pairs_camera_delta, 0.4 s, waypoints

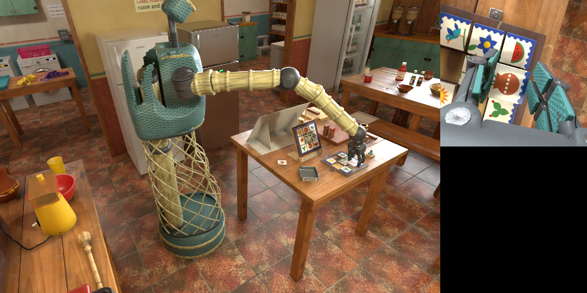R 801 76 1564, 33 63 70, 52 50 -69, 51. Base. Camera 1001, -5 -85 -53

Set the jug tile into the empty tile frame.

position x=-1 y=+12 z=+8 rotation rx=+0.0 ry=+0.4 rz=+0.3 grip=-10 | base forward=+0 left=+0 turn_left=+0.0
